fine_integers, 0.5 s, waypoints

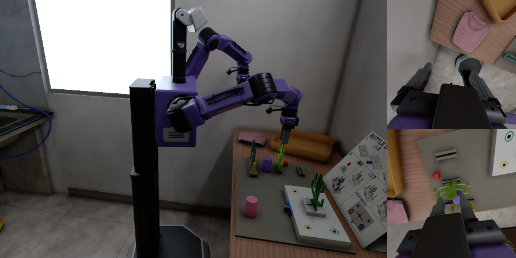R 554 -44 177, -1 0 -100, -20 -98 0, 39. L 428 402 291, 0 0 -100, 0 -100 0, 94. Base. Camera 71 -1102 639, 4 93 -37, 100 -3 3
55367,-4364,17696,31239,-3106,-89,3898,42770,40225,29146,31413,-4,12,9400,0,0,0

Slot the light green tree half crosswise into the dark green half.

55299,-4305,15810,31255,-3111,-88,3898,42780,40226,29142,31415,-6,11,9400,-3,0,2
